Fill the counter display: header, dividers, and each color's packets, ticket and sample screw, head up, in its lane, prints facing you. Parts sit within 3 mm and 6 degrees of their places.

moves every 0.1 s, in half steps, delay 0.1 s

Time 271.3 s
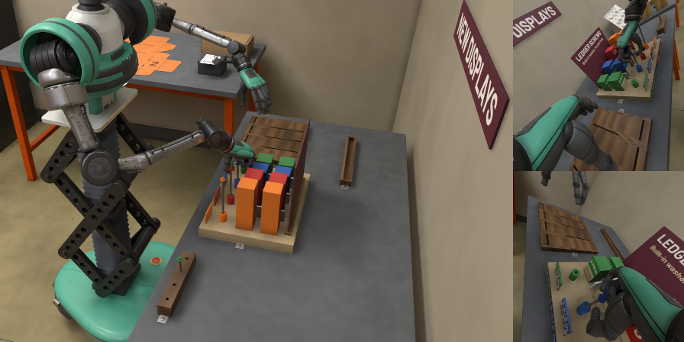C535 R494738589503600509583492555019t517523606i517571608m507544573r491540565l479538557e400701529 L502721667509599487444516581096t515512623i521395624m504393626r487393622l472395602e413662731

R500498500
Rl500501501
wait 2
R500480500t500497500i500502500
R497460496
R486446475
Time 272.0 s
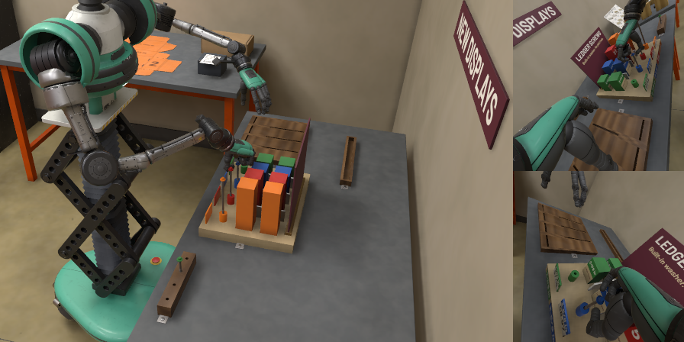C535 R494735589504600509583492555021t517522606i517572608m506543574r491540566l479539559e400701529 L502721667509599487444516581096t515512623i521395624m504393626r487393622l472395602e413662731

R470442452t499499500
R457446430
R450456417
R446466411
R447472409
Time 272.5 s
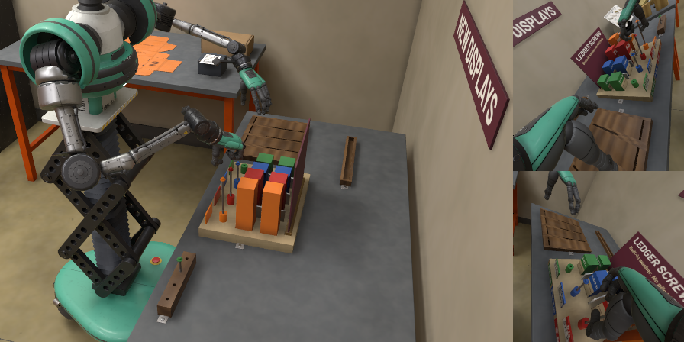C535 R484722573504600509583492555023t516520606i517573608m506543574r491540566l479539559e393697517 L502721667509599487444516581096t515512623i521395624m504393626r487393622l472395602e413662731

R451480405
R455486402
R460492400499500502500
R464496397
R469502395e442454464
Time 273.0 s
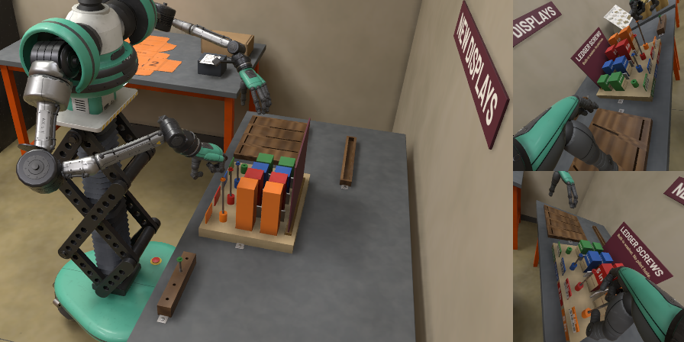C535 R472718548504600509583492555023t516520606i517573608m506543574r491540566l479539559e375686501 L502721667509599487444516581096t515512623i521395624m504393626r487393622l472395602e413662731

R471508396e448458474
R474512395e455464482
R478514395
R480520396
R480524396497500501500
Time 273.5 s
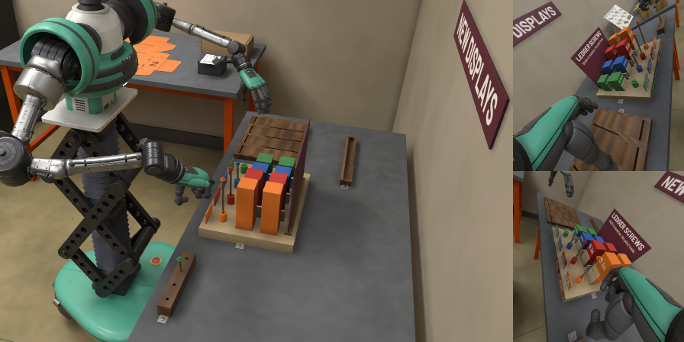C535 R465720520504600509583492555023t516520606i517573608m506543574r491540566l479539559e362676494 L502721667509599487444516581096t515512623i521395624m504393626r487393622l472395602e413662731

R482530397
R482536402498500499500
R484550412498500499500
R485560426
R492558454
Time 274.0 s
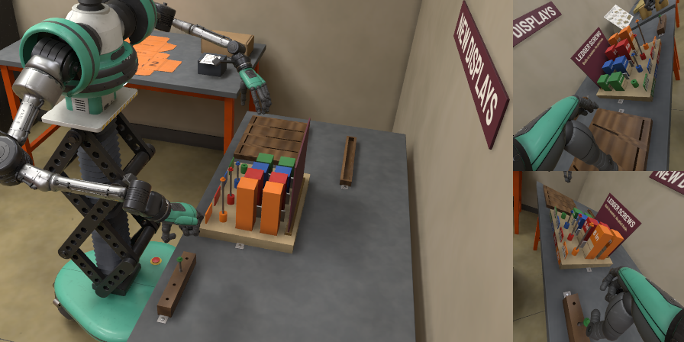C535 R460731494504600508583492555023t516520606i517573608m506543574r491540566l479539559e359676495 L502721667509599487444516581096t515512623i521395624m504393626r487393622l472395602e413662731

R498548481
R500528496
R500510500
hold
hold
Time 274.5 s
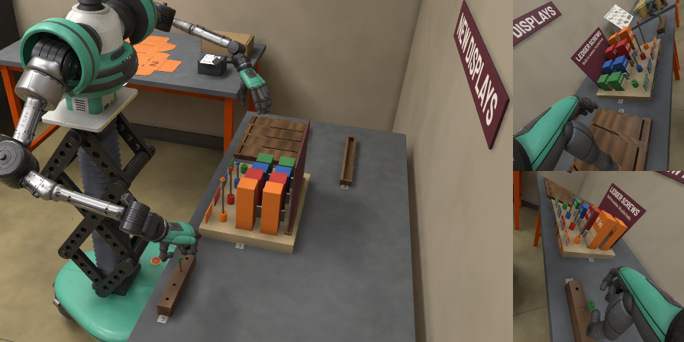C535 R459739489504600508583493555023t516520606i517573608m506543574r491540566l479539559e361679497 L502721667509599487444516581096t515512623i521395624m504393626r487393622l472395602e413662731

R500520500t500503500i500497500
R501540498t501505500i501495500
R503546499
R502538501t501503500i501495500
R500522500t500502500i500495500
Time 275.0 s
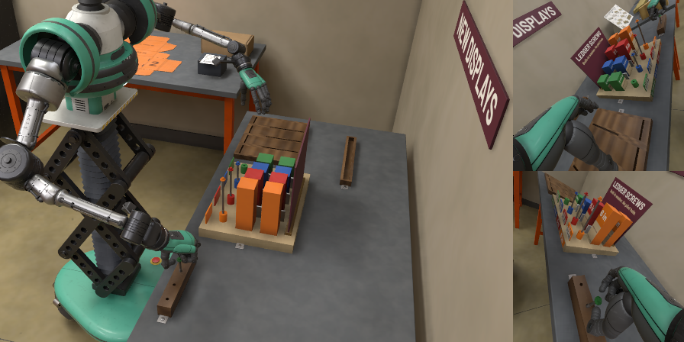C535 R459747489504600508583493555016t517525606i518568608m506543574r491540566l479539559e363682498 L502721667509599487444516581096t515512623i521395624m504393626r487393622l472395602e413662731

R500508500i500495500
Rt500502500i500495500
R500500500t501503500i501495500
Rt501504500i501495500
Rt500504500i500495500
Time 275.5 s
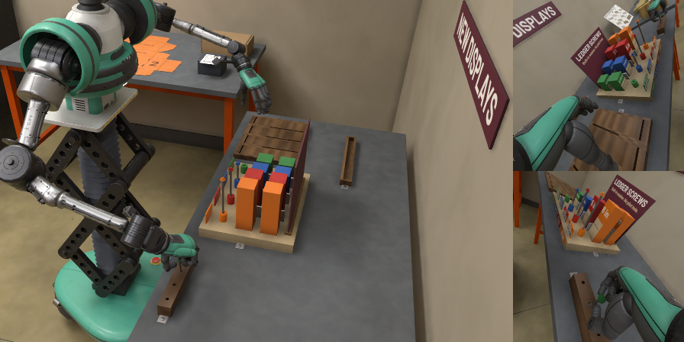C535 R459749489504600507583493555009t517528606i518561608m506543574r491540566l479539559e364684499 L502721667509599487444516581096t515512623i521395624m504393626r487393622l472395602e413662731

Rt500504500i500495500
Rt500504500i501495500
R500500500t500504500i501495500
Rt500504500i501495500
Rt500504500
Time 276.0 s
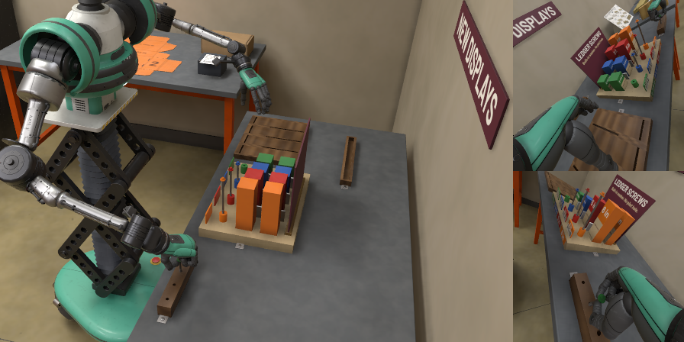C535 R459749489504600507583493555000t518534607i519554608m506543574r491540566l479539559e364684499 L502721667509599487444516581096t515512623i521395624m504393626r487393622l472395602e413662731

Rt500502498i500497497m500500499
R500498500t501510494i502490493m500500497r499500498l500501498
R500480500t502516490i503485488r500500497
R499458502t503517489i504484488m500500497l501500497
R500430509t503519489i504482488m500500497r500500497l501500498
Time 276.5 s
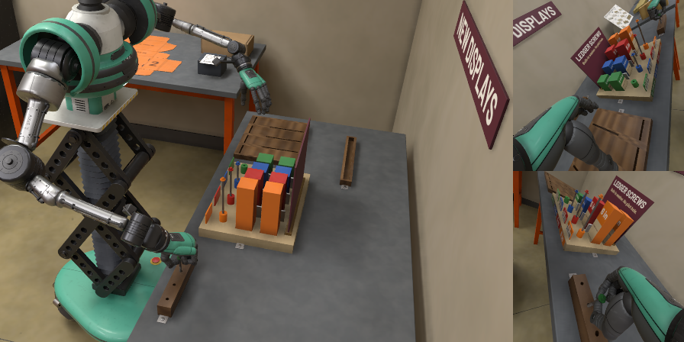C535 R459746489504600507583493555000t517535606i519553607m506543572r490540564l479540558e363683499 L502721667509599487444516581096t515512623i521395624m504393626r487393622l472395602e413662731

R505412522m500500497r500500497l501500498
R510416552500500500500m500500497l500500498
R516432580i504483486m500500497r500500497l500500498e490474484
R522448596
R523458603m500500497r500501497l500501498
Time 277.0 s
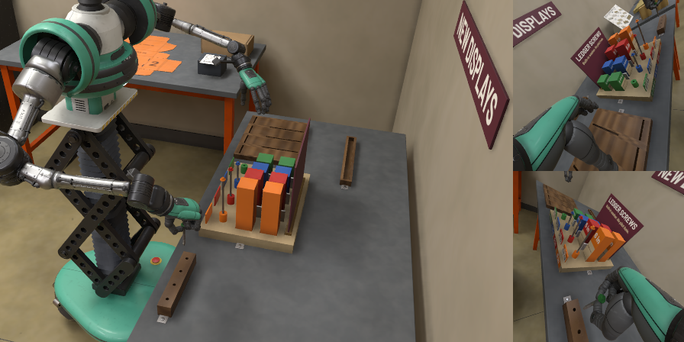C535 R462727502504600507583493555000t517535606i519552608m506544567r490540560l479540554e359676495 L502721667509599487444516581096t515512623i521395624m504393626r487393622l472395602e413662731

R524466605
R526470606
R526474606m500501498r499501498l500501498
R527478607
R529480608
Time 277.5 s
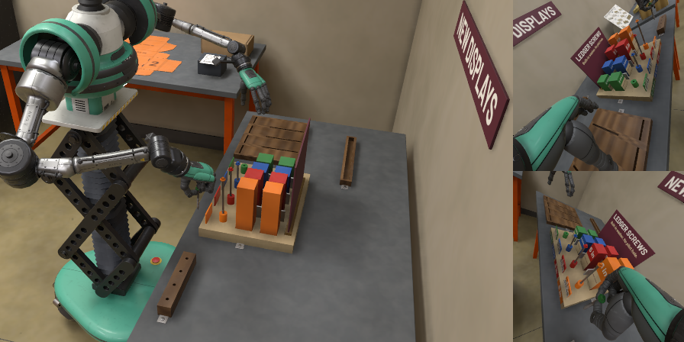C535 R469719530504600507583493555000t517535606i519552608m506544564r490541557l479541552e365677494 L502721667509599487444516581096t515512623i521395624m504393626r487393622l472395602e413662731

R532482607m500501499r500502499
R534486608e567552544
R536488607e570550552
R536490607e573544556
R537492605e573536561
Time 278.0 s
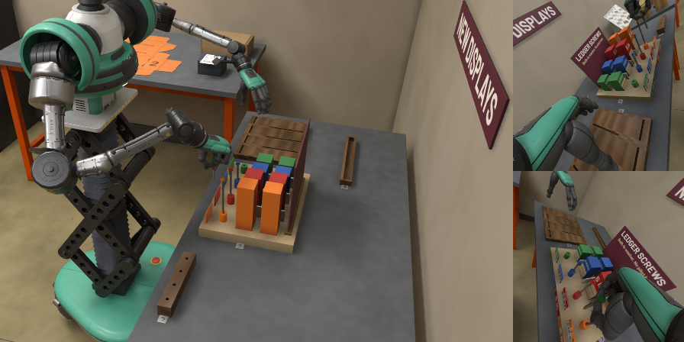C535 R478715559504600507583493555000t517535606i519552608m506545563r490543556l478541551e382689503 L502721667509599487444516581096t515512623i521395624m504393626r487393622l472395602e413662731

R540494604
R542496604
R542502605
R544506604
R543514602
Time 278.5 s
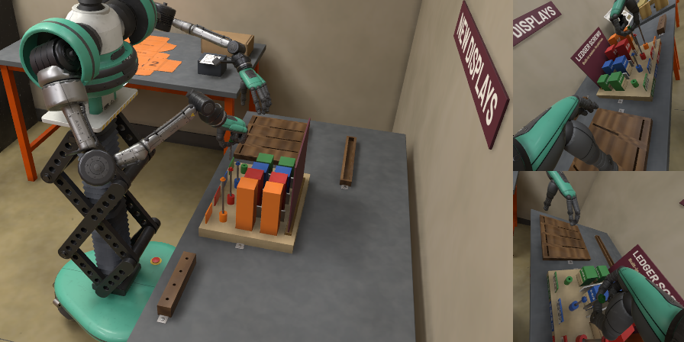C535 R489714588504600507583493555000t517535606i519552608m506545563r490543556l478541551e402696521 L502721667509599487444516581096t515512623i521395624m504393626r487393622l472395602e413662731

R541524598
R536544589e539498557
R531560573e530494539
R519564543e511500523
R508558515
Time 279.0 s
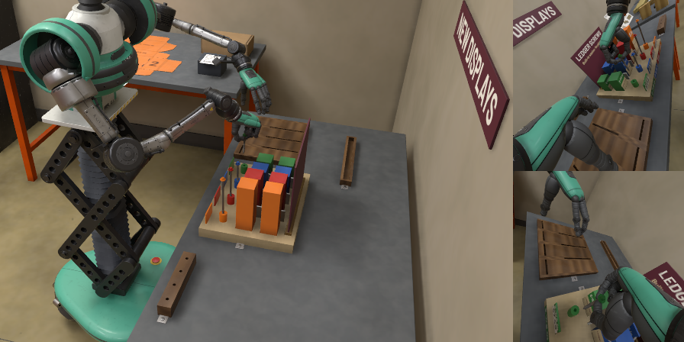C535 R499725611504600507583493555000t517535606i519552608m506545563r490543556l478541551e415696538 L502721667509599487444516581096t515512623i521395624m504393626r487393622l472395602e413662731

R502536501
hold
hold
R499500497
hold
hold
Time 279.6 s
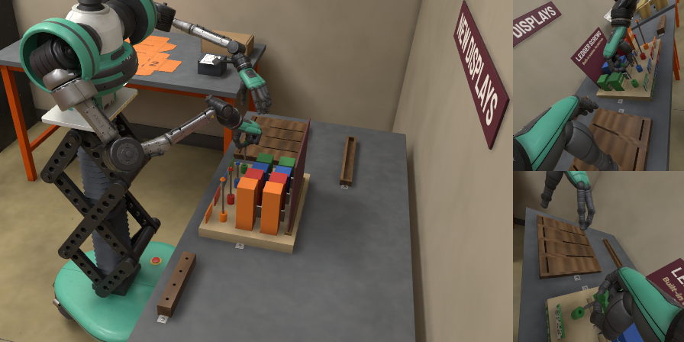C535 R500731612504600507583492555000t517535606i519552608m506545563r490543556l478541551e415697540 L502721667509599487444516581096t515512623i521395624m504393626r487393622l472395602e413662731

hold
R501500498
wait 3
R500502500
R499506497
R499510497501498498500
R499510497
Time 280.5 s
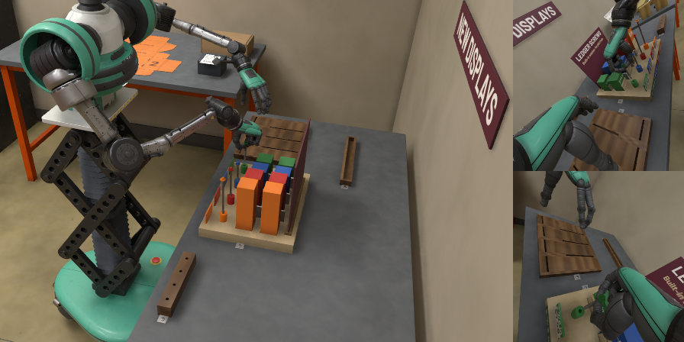C535 R500732611504600507583492555000t517535606i519552608m506545563r490543556l478541551e415697540 L502721667509599487444516581096t515512623i521395624m504393626r487393622l472395602e413662731

R498510499
R498510499
R500512500
R500510500
R500508500
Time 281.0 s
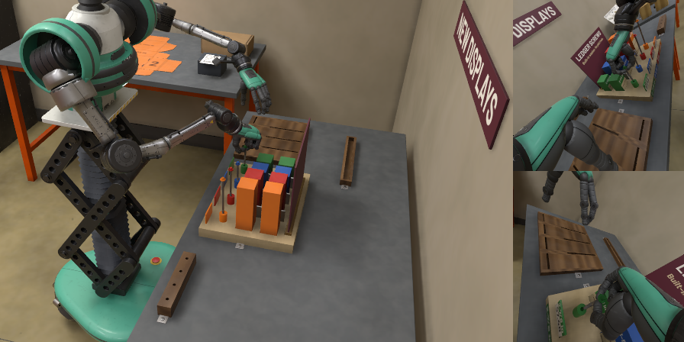C535 R500735611505600508583492555000t517535606i519552608m506545563r490543556l478541551e413698539 L502721667509599487444516581096t515512623i521395624m504393626r487393622l472395602e413662731

R500508500
R500510500
R497510501
R496510500496500498500
R496510500495500497500
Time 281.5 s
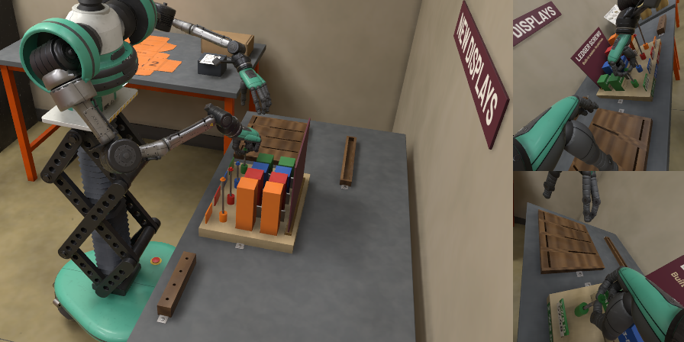C535 R500738611505600507583492555000t517535606i519552608m506545563r490543556l478541551e413698540 L502721667509599487444516581096t515512623i521395624m504393626r487393622l472395602e413662731

R497510501
R498512499499500497500
R498512499
R498512499498500499500
R500510500
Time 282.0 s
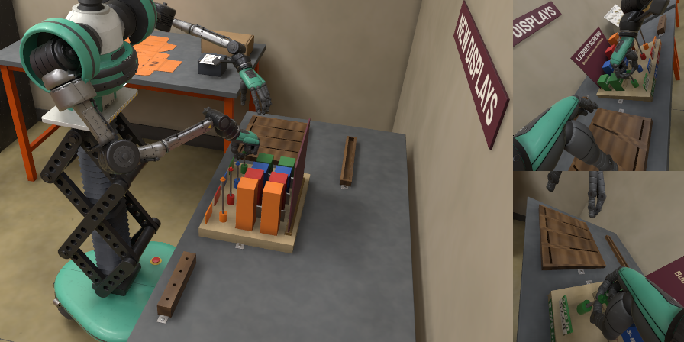C535 R499741611507600505583491556000t518535606i519552608m506545563r490543556l478541551e412699540 L502721667509599487444516581096t515512623i521395624m504393626r487393622l472395602e413662731

R500510500
R498510499
hold
R500500500
hold
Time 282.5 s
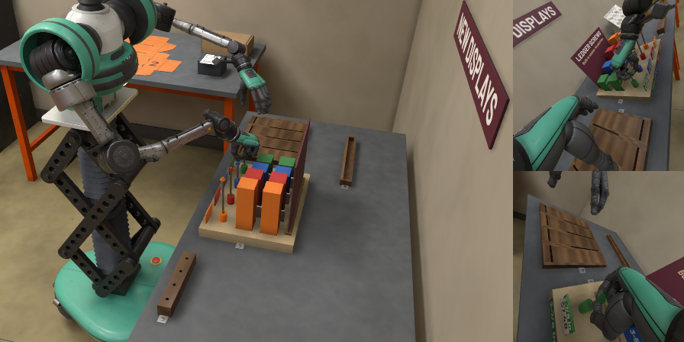C535 R499743611507600505583491556000t518535606i519552608m506545563r490543556l478541551e411699540 L502721667509599487444516581096t515512623i521395624m504393626r487393622l472395602e413662731

hold
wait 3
R499500497t502515491i503485489
Rt500506497i501494496
Rt500499500i500501500
hold
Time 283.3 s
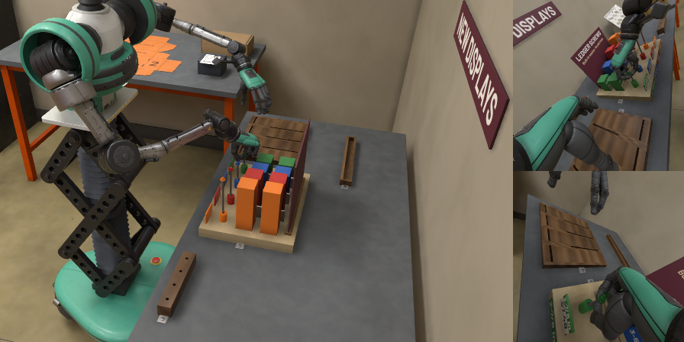C535 R499743611507600505583492556000t517535606i519552608m506545563r490543556l478541551e412699540 L502721667509599487444516581096t515512623i521395624m504393626r487393622l472395602e413662731

Rt500498500i500502500
Rt500497500i500502500
Rt500494500i499506500m500500501r500499501l500500501
Rt499490500i498513499m500499505r500498504l500499503
Rt499490500i498515499m500498507
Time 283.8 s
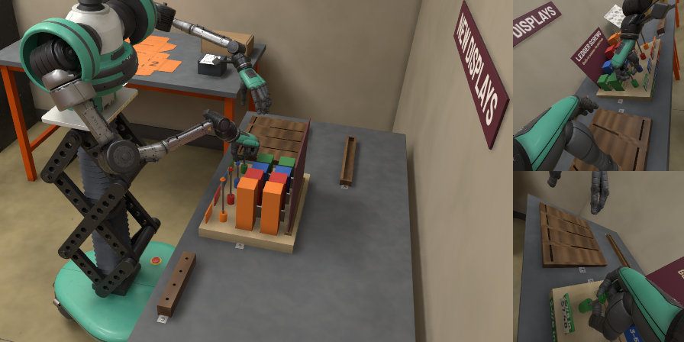C535 R499743611507600504583492556007t517530606i519558608m506545563r490543556l478541551e411699540 L502721667509599487444516581096t515512623i521395624m504393626r487393622l472395602e413662731

Rt500493501m500498508r500498506l501498506
Rt500499500m500500506r500500504l500500504
Rm500500504r500500504l500500503
Rr500500502l500500502
Rm500500502r500500502
